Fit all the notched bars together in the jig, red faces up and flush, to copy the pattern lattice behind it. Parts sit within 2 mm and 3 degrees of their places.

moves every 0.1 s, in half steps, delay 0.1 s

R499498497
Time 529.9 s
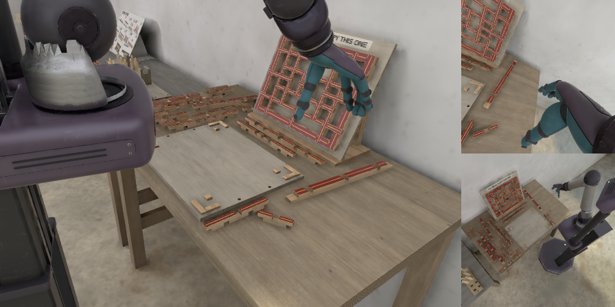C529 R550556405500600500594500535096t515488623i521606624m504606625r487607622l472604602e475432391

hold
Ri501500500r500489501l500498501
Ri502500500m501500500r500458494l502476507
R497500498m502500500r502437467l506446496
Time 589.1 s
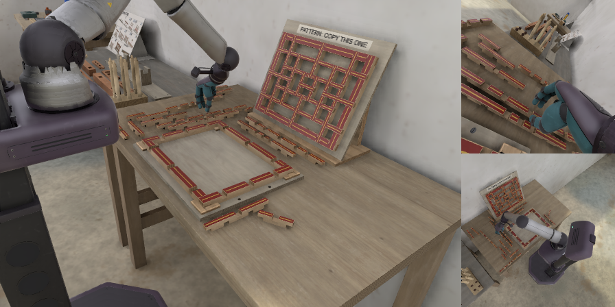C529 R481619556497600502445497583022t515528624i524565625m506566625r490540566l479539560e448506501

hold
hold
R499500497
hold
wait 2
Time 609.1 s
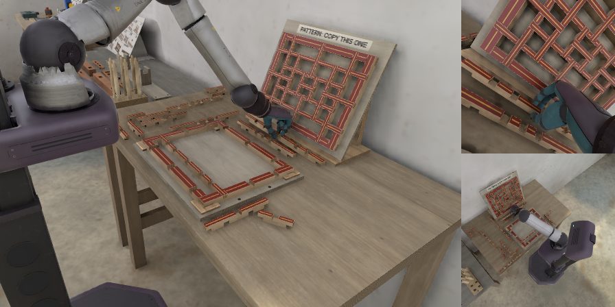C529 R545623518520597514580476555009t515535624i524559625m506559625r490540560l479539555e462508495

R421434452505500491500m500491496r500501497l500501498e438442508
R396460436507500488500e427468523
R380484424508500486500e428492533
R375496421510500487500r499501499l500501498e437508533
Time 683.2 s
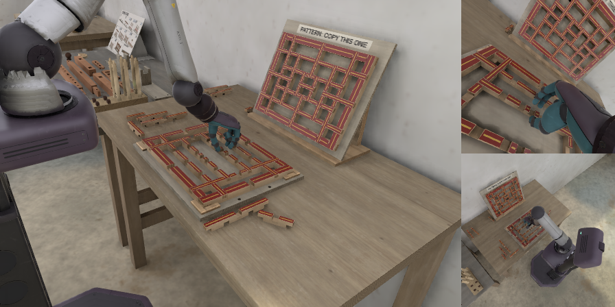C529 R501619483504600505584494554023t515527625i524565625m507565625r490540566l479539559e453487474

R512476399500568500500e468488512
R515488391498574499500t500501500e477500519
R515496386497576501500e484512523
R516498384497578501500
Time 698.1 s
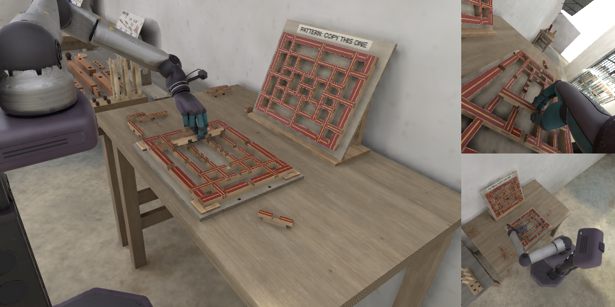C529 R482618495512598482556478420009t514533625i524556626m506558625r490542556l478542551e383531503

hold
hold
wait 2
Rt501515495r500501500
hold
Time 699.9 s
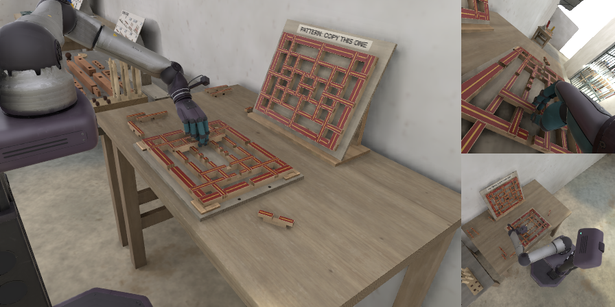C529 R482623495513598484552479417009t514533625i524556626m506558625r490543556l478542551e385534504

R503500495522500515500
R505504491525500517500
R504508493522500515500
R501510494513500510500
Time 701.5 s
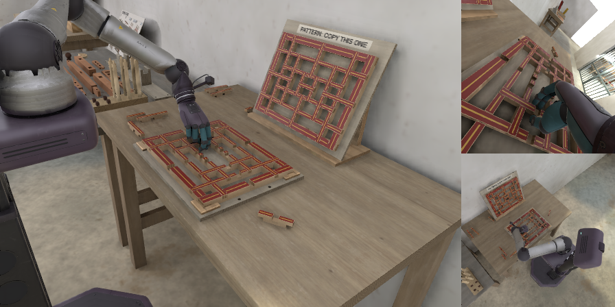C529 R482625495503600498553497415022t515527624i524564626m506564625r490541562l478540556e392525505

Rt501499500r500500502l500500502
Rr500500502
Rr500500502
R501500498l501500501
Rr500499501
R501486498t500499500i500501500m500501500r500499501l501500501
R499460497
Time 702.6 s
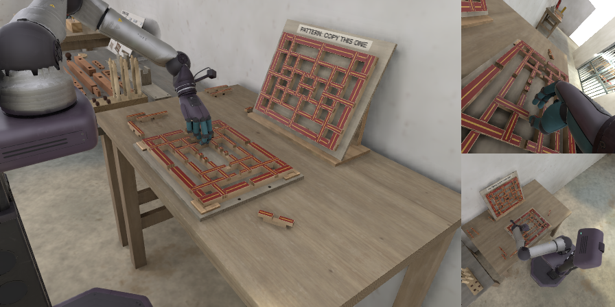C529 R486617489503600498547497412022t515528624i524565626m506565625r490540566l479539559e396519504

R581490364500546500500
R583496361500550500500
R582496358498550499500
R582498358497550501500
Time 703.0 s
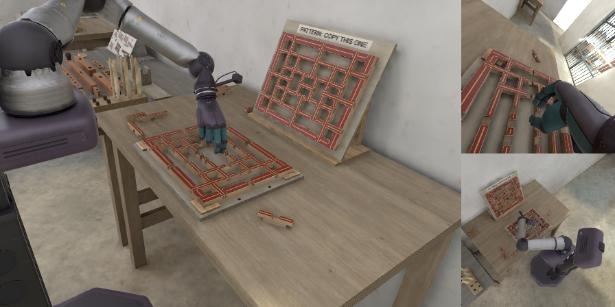C529 R500615467502600497522497402022t515528624i524565626m506565625r490540566l479539559e417520505

R582498358499548502500e645528473
R585498357500548500500
R585498357500548500500
R584500359500550500500
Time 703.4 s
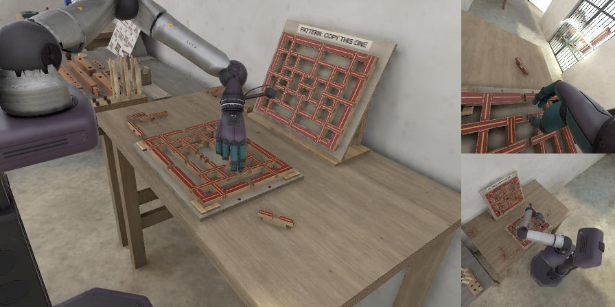C529 R514615444500600496493496400022t515528624i524565626m506565625r490540566l479539559e442525499

R582502362500548500500
R577508367498546499500
R566514386498538499500e610542418
R548520412500524500500e579542435
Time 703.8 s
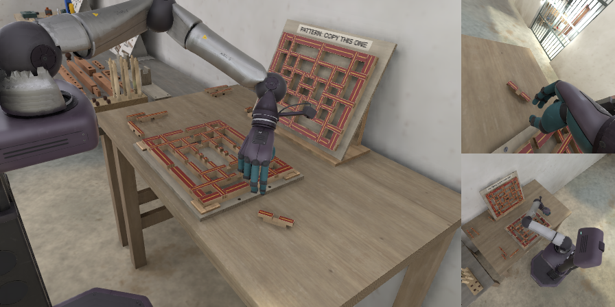C529 R527616421499600496466496406022t515528624i524565626m506565625r490540566l479539559e465530485

R532518445500512500500e548532456
R515514470e526518476
hold
hold
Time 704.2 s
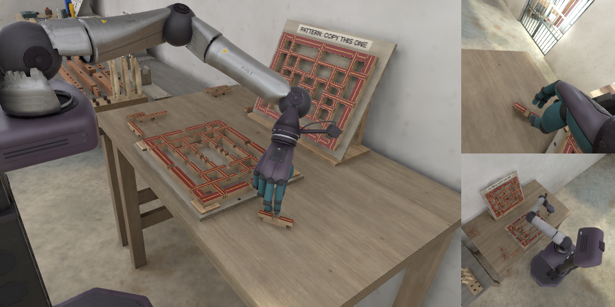C529 R533619412498600496459495409022t515528624i524565626m506565625r490540566l479539559e471534479

R498500499
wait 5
R497500501
hold
hold
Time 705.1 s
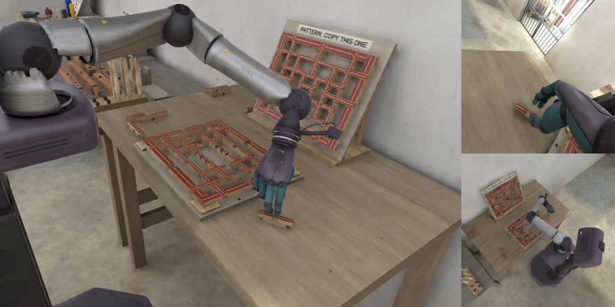C529 R533619412498600496459495409022t515528624i524565626m506565625r490540566l479539559e471534480

hold
hold
R501518498
R501536498503498499500
R501548498
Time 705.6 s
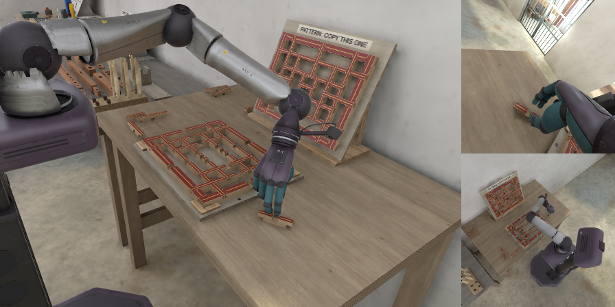C529 R533620412498600496459495409022t515528624i524565626m506565625r490540566l479539559e471536479

R500544500
R498536499500500500500
R498524499
R498514499
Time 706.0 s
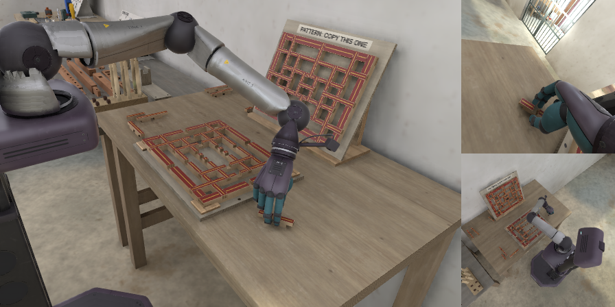C529 R533628412498600497459496409022t515528624i524565626m506565625r490540566l479539559e472539478

Rt500505500i500493499m500495500
R498506499t500504500
Rt500504500i500494500m500495500
Rt500505500i500495500m500495500
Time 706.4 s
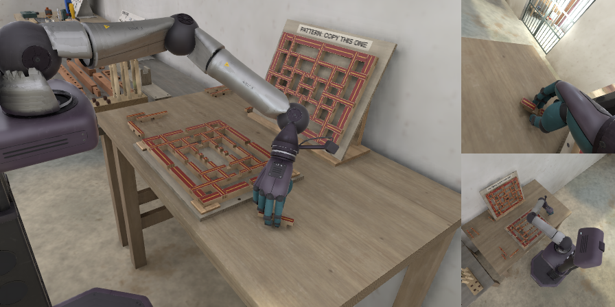C529 R533628412499600497459497409015t515530625i524559625m506561625r490540566l479539559e472539478

Rt500505500i500495500m500495500
Rt500501500i500494500m500494500
Rt500506498i499498499m500498499
Rt501511497i498497498m500497498r500500498l500500498
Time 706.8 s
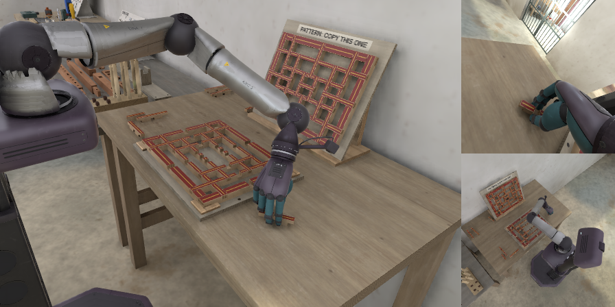C529 R533628412499600497459497409011t515530625i525555626m506556626r490540566l479539559e472539478

Rt501516495i498496497m500496497r500500497
Ri499495498r500500497l500500497
R496500495t502515496i499494498m499495498r500500497
R496476495r500500497l501501498
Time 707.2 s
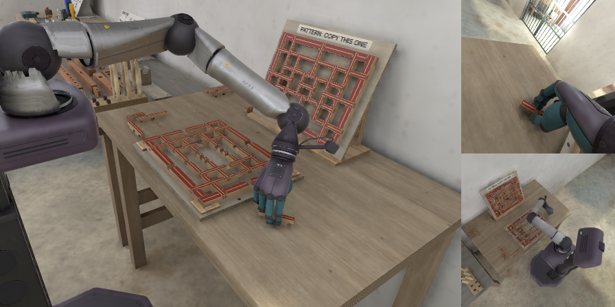C529 R533628412499600497459497409009t515532624i524556625m507557625r490540563l479540557e472539478

R494448503499498502500m499494497r500500497l501501498
R477426535503480499500t501514496i499492498r500500497l500501498
R455424574505460499500e413426575
R433446609508444498500i498492497r500501497l500500498e378424591
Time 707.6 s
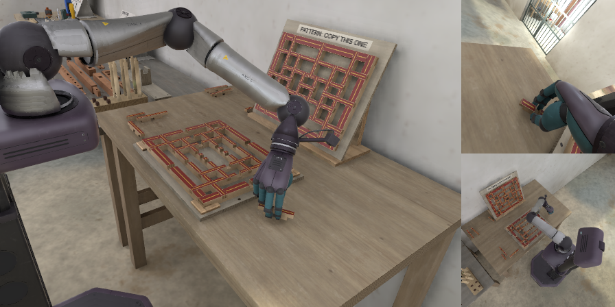C529 R531620415499600498465497407009t515532624i524556626m506557625r490540560l479541554e466531484

R419470629510436499500e362428587
R414490637510430499500i498493497l500501498e356432574
R414498642511430502500e356434558
R413500644511430502500r500501499l500501499e360438542
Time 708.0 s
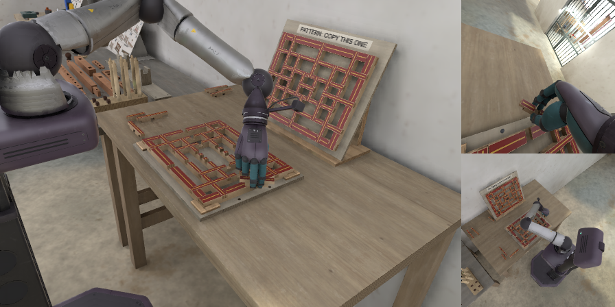C529 R519615437500600503501503400009t515532624i523556626m506557625r490541557l478541552e442519497

R414502642511430504500e369438526
R417504637511432504500
R423508626510436506500r499501499
R438514603509452505500
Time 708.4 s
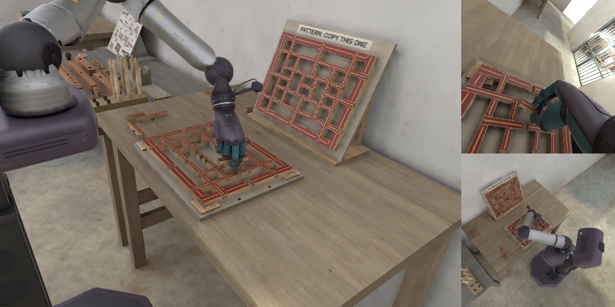C529 R506616458497600508536509407009t515532624i524556626m506557625r490542556l478542551e426511501

R455516574505470503500
R474514541503486502500
R487508518
R495504504
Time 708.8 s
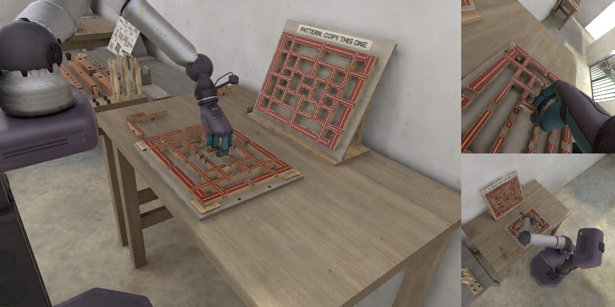C529 R497618473492599510556513418009t515532624i524556626m506557625r490542556l478542551e416507501

hold
hold
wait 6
R502500497
hold
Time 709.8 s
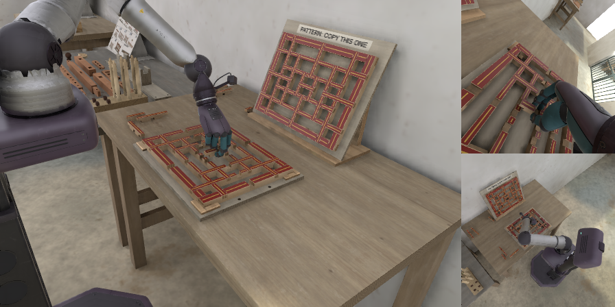C529 R497619474492599511556513418009t515532624i524556626m506557625r490542556l478542551e416507501

hold
hold
R500506493503502499500
R502514489505506499500
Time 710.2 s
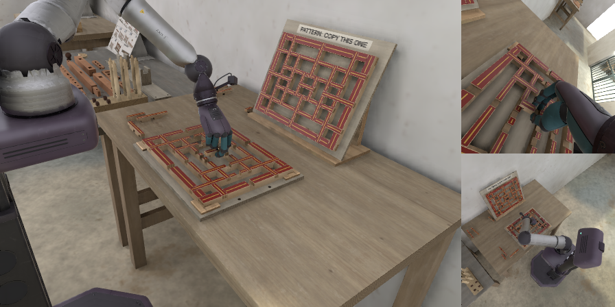C529 R497619474492599511556513418009t515532624i524556626m506557625r490542556l478542551e417507501

R502518489
R502520492t500514496m500495498r500501500
R500516496
R500512496
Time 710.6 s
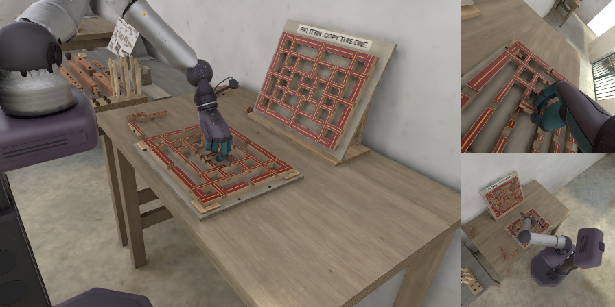C529 R497622473493599513554515417009t514532624i524556626m506557625r490543556l478542551e419508501

R500508496
R503504495
R504502493
R504502493498500499500
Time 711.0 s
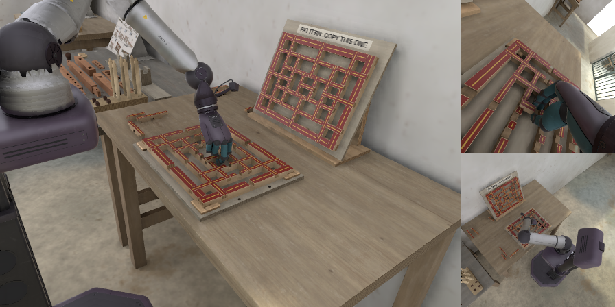C529 R498623472493599513554515417009t514532625i523556626m506557625r490543556l478542551e420509501

R500502496489500491500
R497502501478500485500
R496504502476500482500
R496508502481500485500
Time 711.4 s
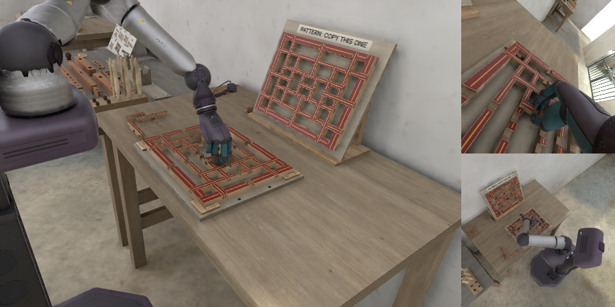C529 R498624472499600504554504416009t514531625i523555625m506556625r490543556l478542551e412517505

R497510501489500491500
R500508500
hold
R499502497t501512497i499495499m500497499
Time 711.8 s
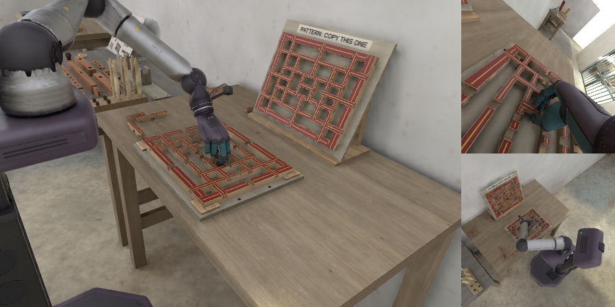C529 R498625472503600499554498416009t514532625i523555625m506556625r490543556l478542551e408523506

Rt500504499i500498499m500499499
Rt500499500i500501500m500501500
Rt500496500i500503500m500503500
Rt500494500i500505500m500505500
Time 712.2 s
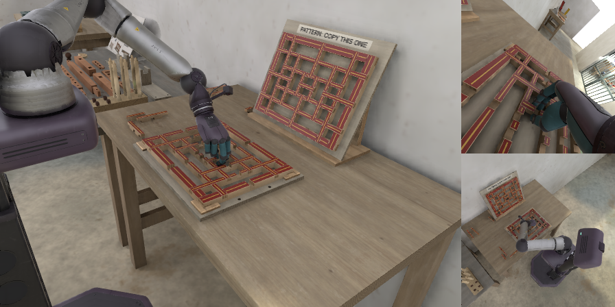C529 R498625472503600499554498416012t514530625i524557626m506558625r490543556l478542551e408523506

Rt501495500i500507500m500506500r500498503l501498502
Rr500499503l500499503
Rr500498507l501498505
Rr500500504l500499503
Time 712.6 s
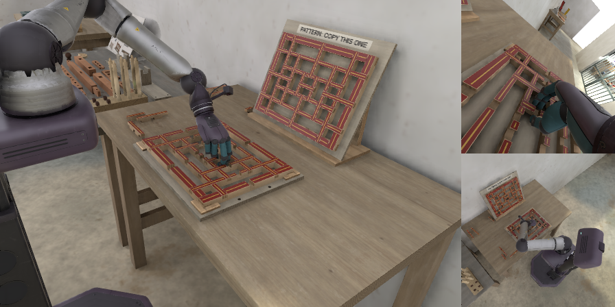C529 R498625472503600499554498416021t514528624i524564626m506563625r490541560l478540554e408523506

Rt501498500r500500502
Rr500500502l500500502
Rm501501500
Rr500500502
Rt501498501r500500502l501500502
Rm500502501
R499488497r500499501
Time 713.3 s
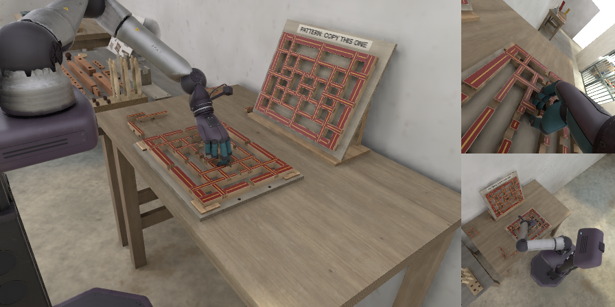C529 R498625472503600499554498416021t515528624i524564626m507564625r490541565l479539559e408523506

R499466497r500499501
R499448497t500501500
R498442499t499503500m500499500
R499452497
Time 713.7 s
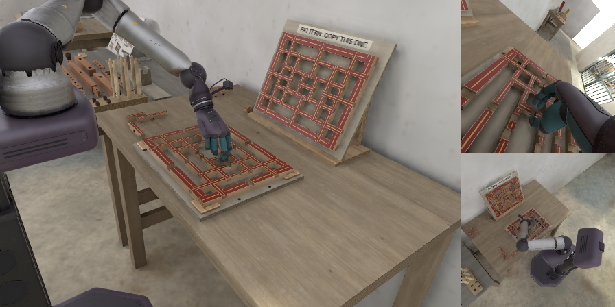C529 R498619472503600499554498416022t515527625i524564626m507565626r490540566l479539559e406518505

hold
hold
hold
hold
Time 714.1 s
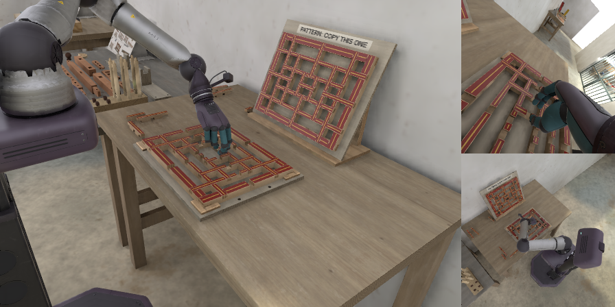C529 R498615472503600499554498416020t515529625i524564626m507564626r490540566l479539559e406516504

B501500500
B506504500
B517511500
R501500503 B529519500
B539526501
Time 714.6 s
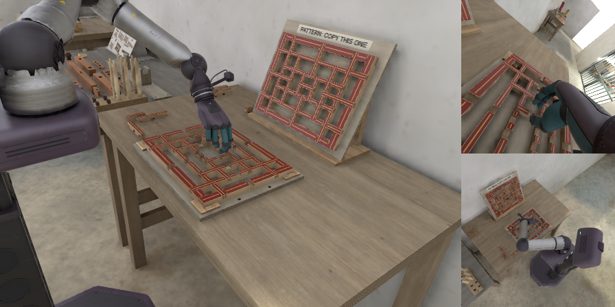C529 R499615475503600499554498416020t515529625i524564626m507564626r490540566l479539559e407516508

B546531501
B550533501
B550533501
B548531501
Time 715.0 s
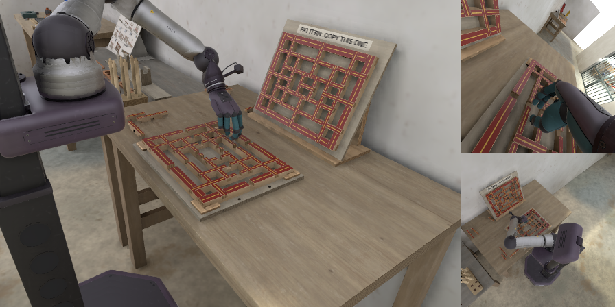C529 R508615501503600499555498416020t515529625i524564626m507564626r490540566l479539559e417516535

B542528500
B534522500
B524516500
B512508500
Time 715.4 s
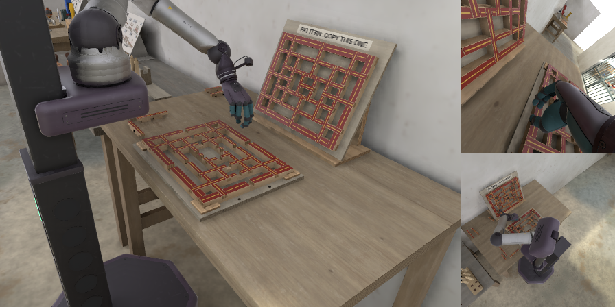C529 R516615520503600499555497416020t515529625i524564626m507564626r490540566l479539559e424515552

hold
hold
hold
hold
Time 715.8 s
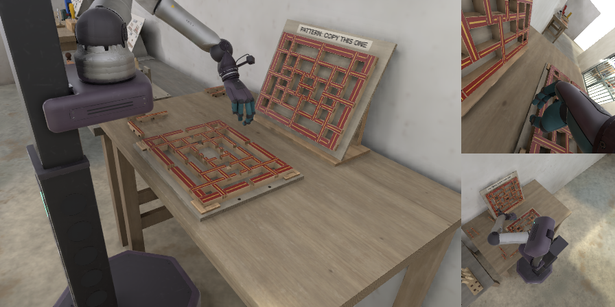C529 R516615521503600499554498416020t515529625i524564626m507564626r490540566l479539559e424516553

hold
hold
hold
R482498503498488503500
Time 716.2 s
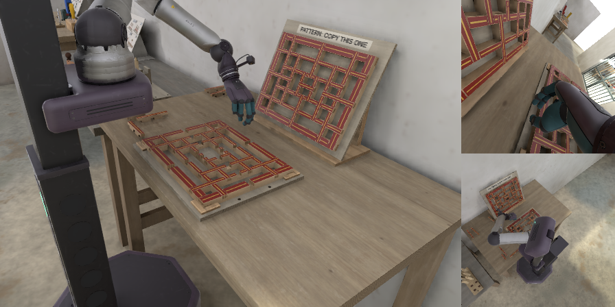C529 R517615522503600499555498416020t515529625i524564626m507564626r490540566l479539559e424516553

R462500515497474505500
R437500529492456509500
R420498539490444513500
R410498552488436514500
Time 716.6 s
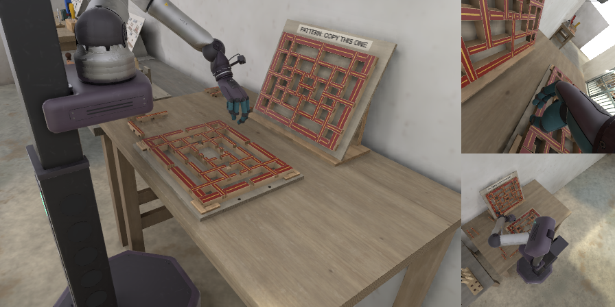C529 R510615525499600496568498426020t515529625i524564626m507564626r490540566l479539559e419513552

R411498562486432513500
R423500578484428512500
R442500589483428509500
R475500599482428508500
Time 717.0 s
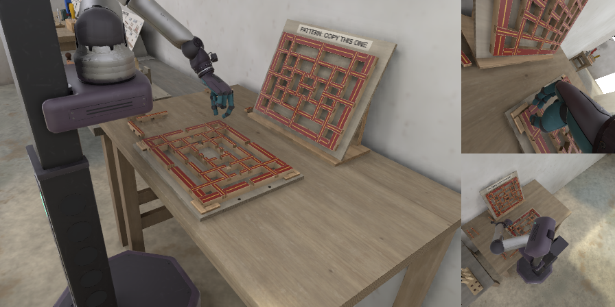C529 R495615538496599485593499464020t515529625i524564626m507564626r490540566l479539559e403507547

R508500602481428505500
R541500597480428502500
R561500590481428501500
R575500582482430499500
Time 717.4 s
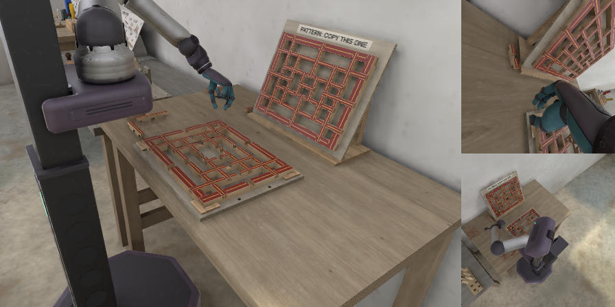C529 R499615554502596473600499505020t515529625i524564626m507564626r490540566l479539559e406507548

R582500577481430496500
R586500575482428494500
R585500572483428493500
R582502570484430491500
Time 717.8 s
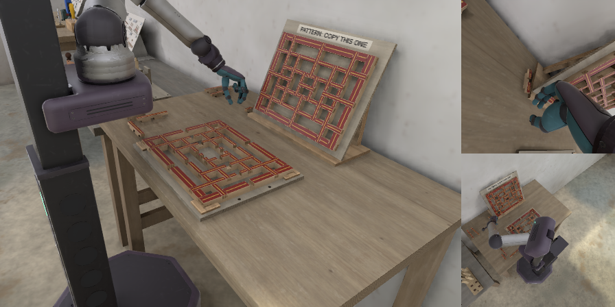C529 R513616568517592466589500545020t515529625i524564626m507564626r490540566l479539559e419507550

R576504565487436490500
R566506554489454491500
R552508542493472492500
R532506525
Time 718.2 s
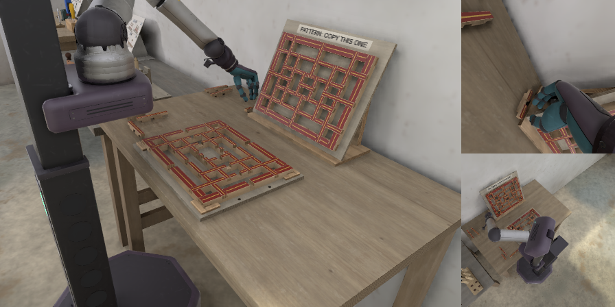C529 R525616577531589466573501568020t515529625i524564626m507564626r490540566l479539559e429508551

R515504511
hold
R501500498500500500500
hold
hold
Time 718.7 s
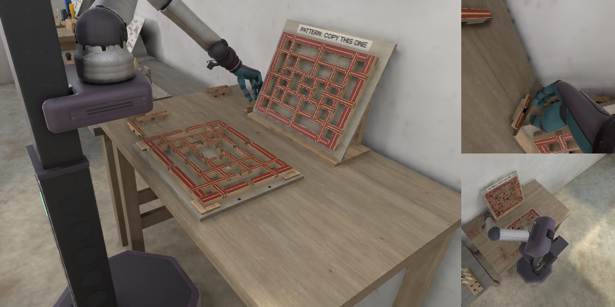C529 R528617580534588466570500571020t515529625i524564626m507564626r490540566l479539559e432511552

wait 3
Rt500499500i500502500m500499499
Rt500491501i499512502m499491493
Rt500476502i498526502m498481476
Rt501469500i495533499m499483463
Rt500469497i495527496m500492463
